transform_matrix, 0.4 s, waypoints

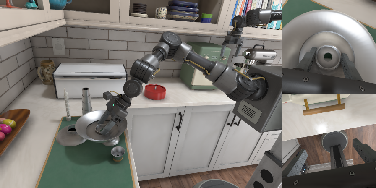R 457 5 338, 0 0 -100, 0 -100 0, 110. L 99 870 99, -10 61 -79, 99 16 0, 59. Camera -456 883 532, 86 -26 -44, -25 -97 8
right matrix: 1.000 0.001 0.001 0.457 0.001 -1.000 -0.002 0.005 0.001 0.002 -1.000 0.338; gripper: 0.110
left matrix: -0.120 0.988 -0.100 0.099 0.777 0.156 0.610 0.870 0.618 -0.004 -0.786 0.099; gripper: 0.059

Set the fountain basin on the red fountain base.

right matrix: 1.000 0.001 0.000 0.457 0.001 -1.000 0.000 0.005 0.000 0.000 -1.000 0.338
left matrix: 0.221 0.961 0.170 0.221 0.757 -0.278 0.591 0.766 0.615 -0.002 -0.789 0.106; gripper: 0.049
